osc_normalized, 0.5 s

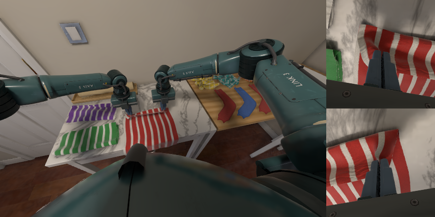R 502 -96 899, 0 0 -100, 0 -100 0, 2. L 505 87 899, 1 -1 -100, 0 -100 1, 2. Base. Head -11 49. Camera 106 -15 1353, 65 -13 -75, -20 -98 0

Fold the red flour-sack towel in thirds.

[-0.159, -0.005, -0.123, 0.000, 0.000, 0.000, 0.93, -0.162, -0.001, -0.127, -0.003, 0.007, 0.003, 0.95, 0.000, 0.000, 0.000, 0.000, 0.000]
